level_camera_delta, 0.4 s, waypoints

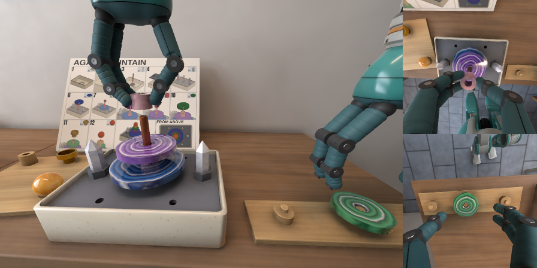R 218 119 170, 0 100 0, -100 0 5, 86, tips 0 -52 146, 12 51 147, -12 50 147. L -83 24 223, -3 100 1, 100 3 -5, 19, tips 0 18 145, 12 -18 146, -12 -18 146. Base. Head -9 21. Camera 210, 0 35 94, 100 0 0

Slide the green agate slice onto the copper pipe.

R510511499500500500501t500500500i500500500m500500500 L499500500500500500485t500490496i500509497m500509497 B500500500
